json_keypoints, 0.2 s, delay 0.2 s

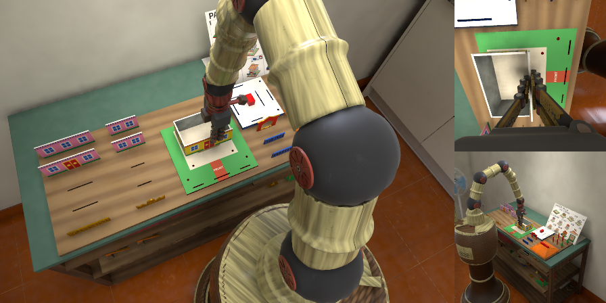R 457 -239 96, 0 1 -100, -91 42 0, 3. Base. Camera 120 173 984, 27 -39 -88, -76 -65 6
{"arm": {"points": [456.4, -239.7, 215.9, 467.1, -243.4, 95.9, 446.3, -234.0, 95.9]}, "base": [0.0, 0.0, 0.000]}

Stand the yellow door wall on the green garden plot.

{"arm": {"points": [459.2, -241.7, 212.4, 468.5, -244.7, 92.3, 450.3, -236.4, 92.4]}, "base": [0.2, 0.1, 0.000]}
